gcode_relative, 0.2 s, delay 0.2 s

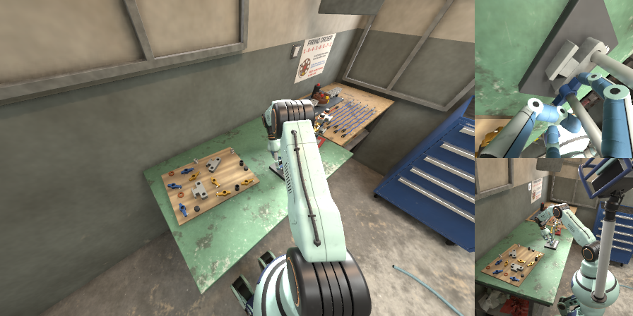R 357 -375 51, -48 2 -88, -87 -12 47, 65, tips 0 28 102, 46 24 147, -37 18 149. Base. Head -37 47. Camera 38 162 709, 55 -42 -73, -61 -80 0

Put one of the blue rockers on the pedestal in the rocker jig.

G91 G1 X0.0 Y0.0 Z0.0 A0.0 B0.0 C0.0 S79.9
M100 (thumb) 0.0 0.0 1.0
M100 (index) 23.2 9.1 -0.5
M100 (middle) -22.9 8.3 1.9
